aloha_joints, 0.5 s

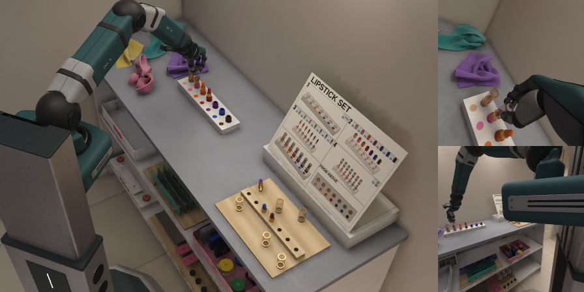R joints 9 64 75 2 1, 758 -98 113, 4 1 -100, 98 -18 3, 14, tips 14 32 124, 23 62 125, 6 62 124. Torso joints 779. Base. Camera -798 -753 1401, 66 24 -71, 35 -94 1
[0.162, 1.117, 1.302, 0.043, 0.026, 0.15, 0.014, 0.032, 0.124, 0.023, 0.062, 0.125, 0.006, 0.062, 0.124, 0.779, 0.000, 0.000, 0.000]

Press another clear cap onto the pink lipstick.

[0.163, 1.168, 1.275, 0.018, 0.026, 0.00, 0.015, 0.051, 0.118, 0.022, 0.052, 0.122, 0.006, 0.054, 0.121, 0.779, 0.000, 0.000, 0.000]
